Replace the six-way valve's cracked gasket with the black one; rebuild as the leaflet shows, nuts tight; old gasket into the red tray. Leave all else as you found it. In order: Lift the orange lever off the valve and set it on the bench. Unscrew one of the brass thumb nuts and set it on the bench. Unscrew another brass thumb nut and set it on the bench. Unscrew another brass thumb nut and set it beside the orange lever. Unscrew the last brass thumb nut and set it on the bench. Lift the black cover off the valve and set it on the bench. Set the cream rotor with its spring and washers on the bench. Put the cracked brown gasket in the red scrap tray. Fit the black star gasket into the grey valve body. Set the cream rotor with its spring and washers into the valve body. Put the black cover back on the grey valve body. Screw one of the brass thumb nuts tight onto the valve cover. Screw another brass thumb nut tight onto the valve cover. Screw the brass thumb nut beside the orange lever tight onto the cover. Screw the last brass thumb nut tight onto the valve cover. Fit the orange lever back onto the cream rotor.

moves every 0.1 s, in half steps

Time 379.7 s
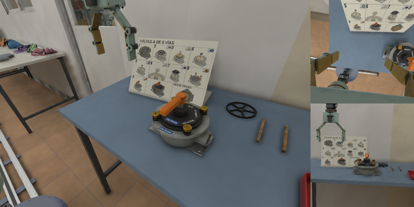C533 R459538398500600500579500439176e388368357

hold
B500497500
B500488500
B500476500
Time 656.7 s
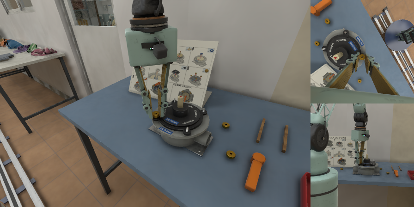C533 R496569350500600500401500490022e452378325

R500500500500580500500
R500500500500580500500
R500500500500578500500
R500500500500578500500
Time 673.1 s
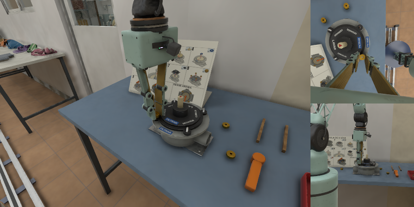C533 R496569350500600500418500443022e452378325

R500500500500582500500
R500500500500582500500
R500500500500580500500
R499500502500578500500
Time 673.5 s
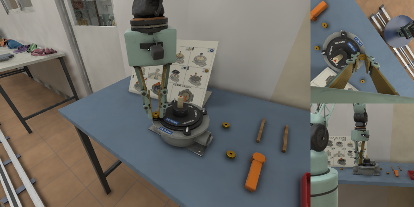C533 R496569350500600500400500499022e452378325

R500500500500566500500
R500500500500548500500
R500500500500526500500
hold
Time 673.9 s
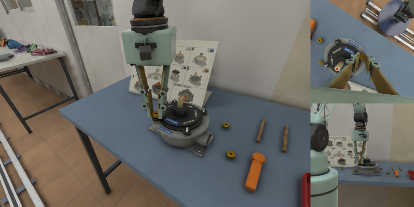C533 R496569350500600500404500527023e452378325

R500500500500504500500
hold
R500500500500502500515
hold
hold
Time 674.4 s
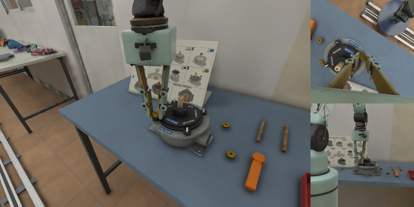C533 R496569350500600500404500528032e452378325

hold
hold
R500490500500494500500
R500476500500482500500
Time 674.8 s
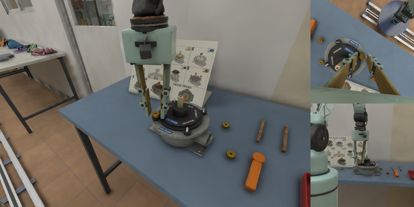C533 R496568350500600500403500525038e451378325

R500450500500462500500
R500430500500446500500
R504426500500436500500
R515438501500430500500
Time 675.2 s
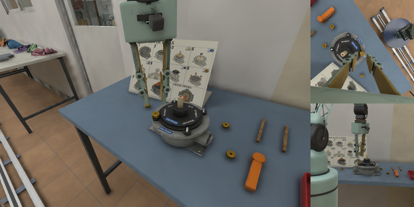C533 R497554350501600500402501482038e442371319

R545458505499428502500
R574476509499430502500
R597494512499430502500
R605506511500430500500
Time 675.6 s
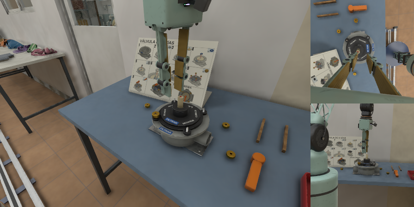C533 R514549352499600500425499434038e446372318

R611512512501430498500
R611514512501430498500
R608514513500430496500
R609516511500428496500
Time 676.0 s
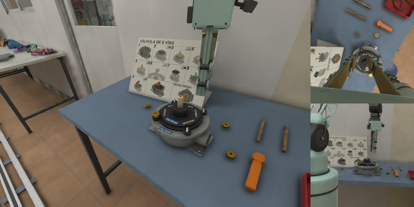C533 R537552355498600500470499405038e460383320

R608520513500428496500
R608528513503430495500
R589538510503430495500
R569548506503430495500
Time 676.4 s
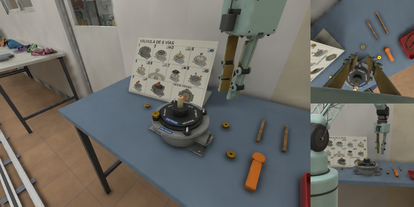C533 R558558357497600500524500403038e475396322

R540564505501430494500
R517580502501430494500
R504588502503432495500
R500590500502436496500
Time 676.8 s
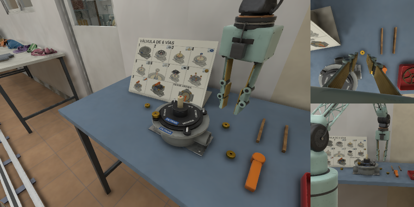C533 R562575358499600500569501428038e484407325

R498570499500452496500
R497546501500468496500
R497520501501484498500
hold
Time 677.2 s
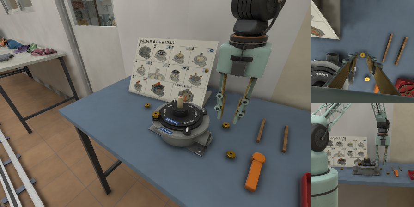C533 R561584358500600500583500444038e488412327

hold
hold
R501508498
R501518498
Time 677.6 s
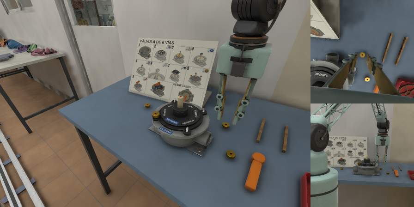C533 R561585358500600500583500444038e488412327

R502530501
R502534501
R500530500
R498520499
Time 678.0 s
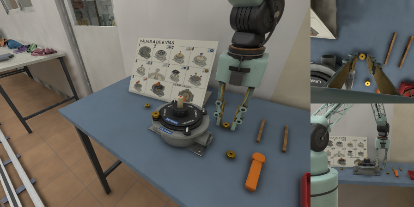C533 R561591358499600500583500444038e491417328

R500508500
R500502500
R500500500500500500474
hold
hold
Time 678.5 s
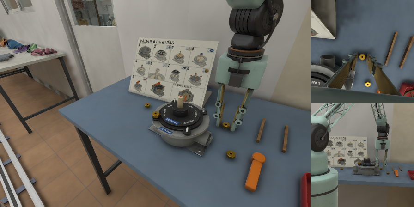C533 R561592358500600500583500444036e491417328

hold
hold
hold
hold
hold
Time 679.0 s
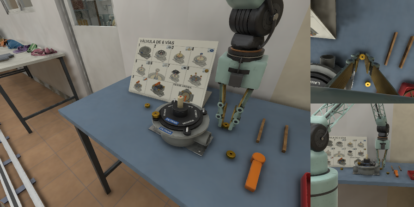C533 R561592358500600500583500444022e491417328

R500496500500490500500
R500490500500476500500
R500480500500458500500
R500472500500442500500
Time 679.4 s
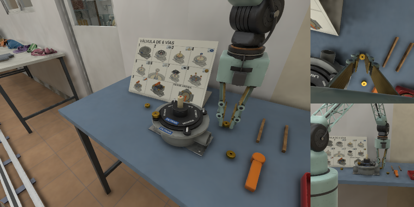C533 R561590358500600500592500460022e490416328

R496462500500434500500
R489454499500430500500
R479446496500428500500
R471448496499426502500
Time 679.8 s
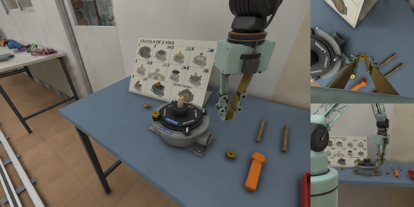C533 R559580357501600500599499512022e485408326

R463450497499426502500
R459452497499426502500
R457454496499428502500
R455458495498428504500
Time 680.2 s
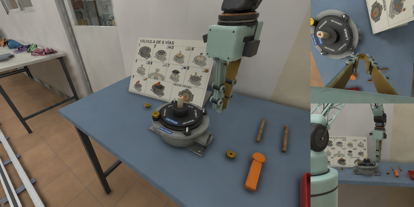C533 R550569357501600501577499563022e476398324

R456464493498426504500
R460468495498426504500
R464476495499428502500
R468486497499428502500
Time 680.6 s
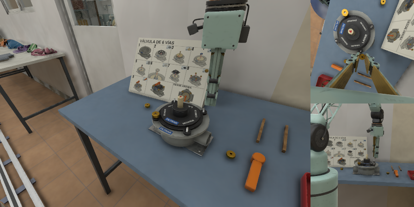C533 R541562355501600500531500595022e468390323

R477496497499430502500
R485506499498436504500
R494512499499454502500
R498510499502472501500
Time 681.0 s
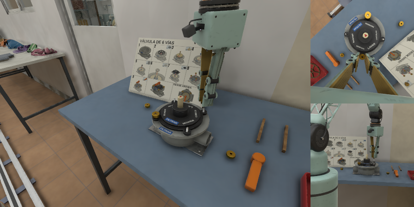C533 R538563355500600499486501599022e467389323

R498506499502488501500
hold
R500500500500500500500
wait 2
R502502501
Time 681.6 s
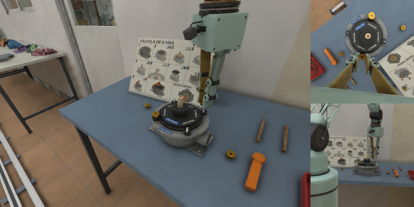C533 R538564355500600500480500598022e468389323

R502506501
R500510500
R500512500
R500512500
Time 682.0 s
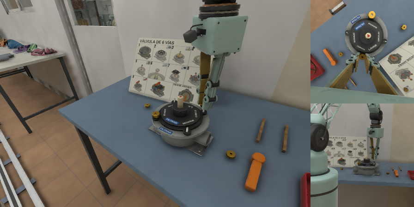C533 R538566355500600500480500598022e469391323

R500514500
R500514500
R500512500
R498506499498512499500
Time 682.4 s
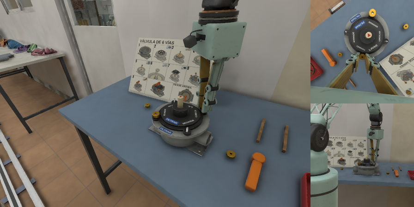C533 R538568355500600500480500598022e470392324

R500504500500530500500
R500504500500554500500
R500504500500572500500
R500504500500580500500
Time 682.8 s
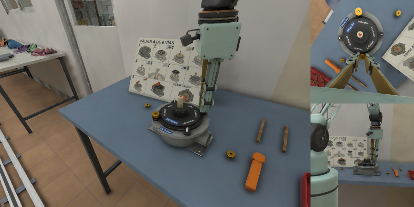C533 R538568355500600500517500599022e470392324

R500504500500582500500
R500504500500582500500
R500504500500584500500
R499504502500584500500
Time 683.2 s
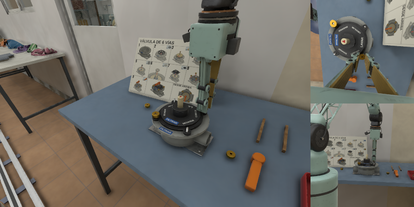C533 R538568355500600500571500570022e470392324

R499504502500582500500
R500504500500582500500
R500504500500582500500
R500504500500582500500
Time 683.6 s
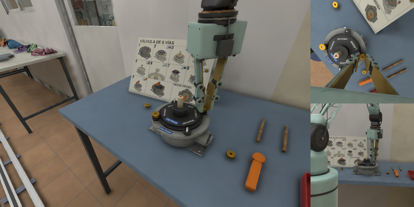C533 R538568355500600500599500515022e470392324

R501504503500584500500
R501504503500584500500
R502504501500582500500
R502504501501582498500
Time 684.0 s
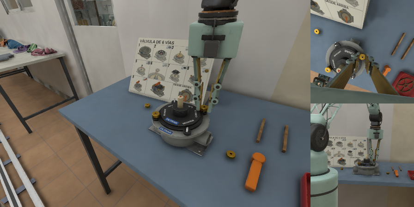C533 R538569355500600500589500454022e470392324

R502504501501582498500
R502504501500582500500
R502504501500582500500
R502504501501582498500
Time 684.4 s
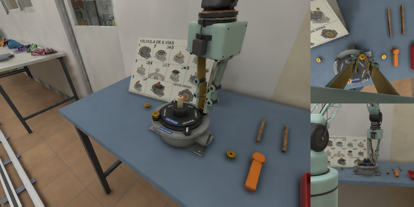C533 R537569355500600500546500411022e470392324

R502504501501584498500
R502504501500584500500
R502504501500582500500
R502504501501582498500
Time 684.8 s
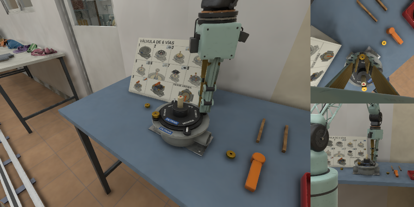C533 R537569355500600500485500401022e470392324

R503502499501582498500
R503502499500582500500
R503502499500584500500
R502502501501584498500
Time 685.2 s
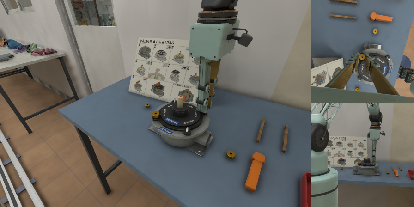C533 R537569355500600500430500429022e470392324

R503502499501582498500
R501502498500582500500
R501502498500580500500
R501502498500580500500
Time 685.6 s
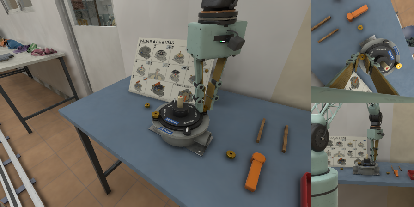C533 R538569355500600500402500483022e470392324

R501502498500580500500
R501502498500580500500
R501502498500578500500
R501502498500580500500
